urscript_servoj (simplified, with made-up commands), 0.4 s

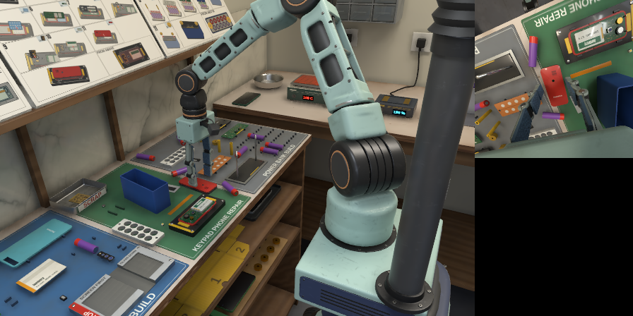R joints 46 37 42 104 -31 51 15, 503 -122 46, 0 0 -100, 9 100 0, 56. Torso joints 328. Base. Camera -89 671 623, 45 -76 -47, -87 -49 -4
servoj([0.8061, 0.6511, 0.7294, 1.8073, -0.5413, 0.8896, 0.2614])
rq_move(151)
set_torso([0.328])
set_base([0.000, 0.000, 0.0000])

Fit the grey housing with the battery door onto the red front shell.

servoj([0.8107, 0.6882, 0.7347, 1.8154, -0.5879, 0.8643, 0.2898])
